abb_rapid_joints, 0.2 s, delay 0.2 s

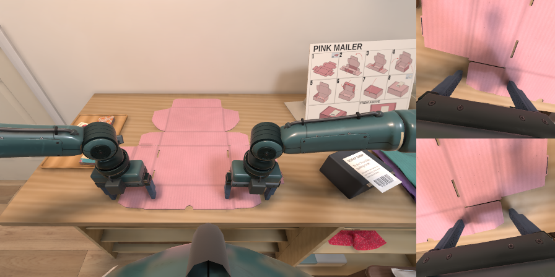R joints 85 35 -108 112 79 -70 79, 385 -107 15, 0 4 -100, -1 -100 -4, 100. L joints 91 52 -116 116 81 -65 66, 384 206 15, 0 -5 -100, 0 -100 5, 100. Torso joints 321. Base. Head 0 45. Camera 110 0 502, 71 0 -70, 0 -100 0
T_ROB_R: MoveAbsJ [85.0,35.1,-108.0,111.8,78.5,-70.0,79.4], vmax, fine, tool0;
T_ROB_R: g_MoveTo 100.0;
T_ROB_L: MoveAbsJ [91.0,51.6,-115.8,115.8,80.6,-64.8,65.7], vmax, fine, tool0;
T_ROB_L: g_MoveTo 99.9;
Set_torso [321.4];
Set_base [0.0,0.0,0.0];
Set_head [0.0,44.7];

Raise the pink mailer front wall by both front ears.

T_ROB_R: MoveAbsJ [84.4,32.6,-107.3,110.7,78.6,-70.1,80.7], vmax, fine, tool0;
T_ROB_L: MoveAbsJ [90.3,49.1,-115.0,115.5,80.6,-64.7,67.9], vmax, fine, tool0;
T_ROB_L: g_MoveTo 100.0;
Set_base [-0.2,0.1,0.0];
